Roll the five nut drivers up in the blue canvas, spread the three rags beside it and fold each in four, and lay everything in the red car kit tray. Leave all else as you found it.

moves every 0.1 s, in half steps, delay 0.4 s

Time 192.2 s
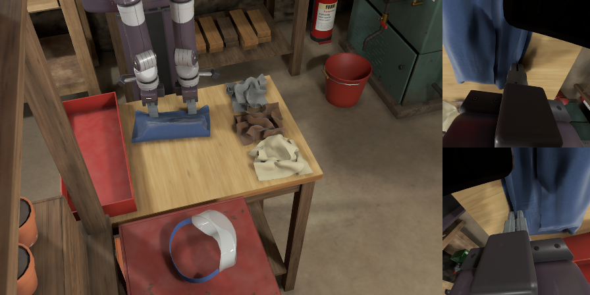C548 R433773529500600500507500400006e422649546 L466773533501600499491501600002e466648549

R499478492 L499478492
R502480488 L500478487
R502480486 L502480486
R501482483 L501482483
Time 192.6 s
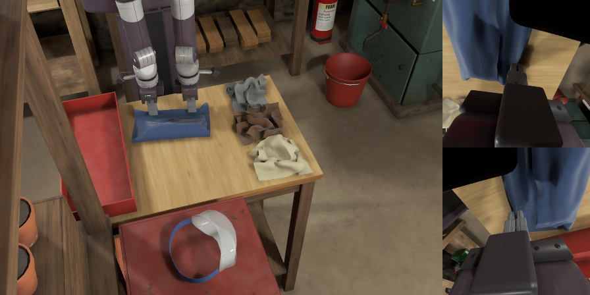C548 R433769528500600500507500400006e421645546 L466769532500600500491500600002e467644550

R501484483 L501484483
R501486483 L501484483
R501486483 L501486483
R501488480 L501488480
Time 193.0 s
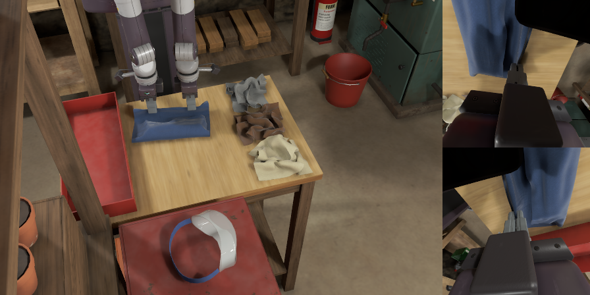C548 R434764525500600501507501400006e420642546 L466764529500600500491500600002e467641551

R502490479 L501490480
R501492480 L501492480
R501494480 L502494479
R502496479 L502496479
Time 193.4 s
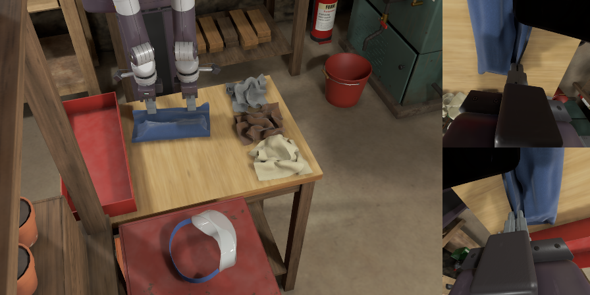C548 R434761521500600501507501400006e419640545 L467761525500600500491500600002e468640551

R501498477 L501498477
R501500477 L499500476
R502500476 L501500477
R501502480 L503500481
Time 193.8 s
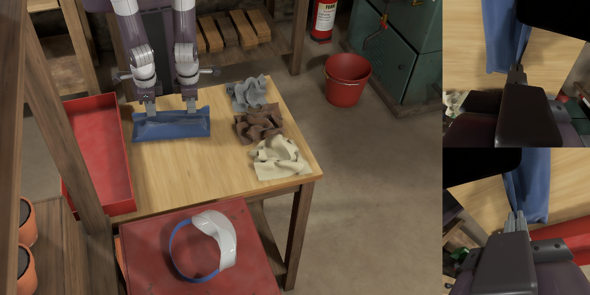C548 R434760516500600501507501400006e418640544 L467760520500600500491500600002e468640551

R500500487 L500500487
L500500494
R500498500
hold
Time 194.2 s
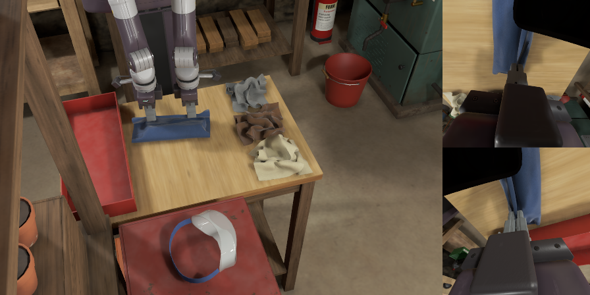C548 R435760511500600501507501400006e417643542 L467760515501600500491500600002e468643550

hold
hold
R501498496 L500498494
R502498488 L500498487
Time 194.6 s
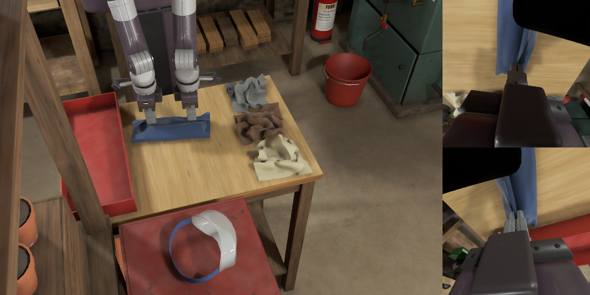C548 R435760509500600500507500400006e417643541 L468760513500600500491500600002e469644550

R500500482 L501498483
R501500477 L502498479
R501498477 L502498479
R502496479 L502498479
R501498480 L501498477
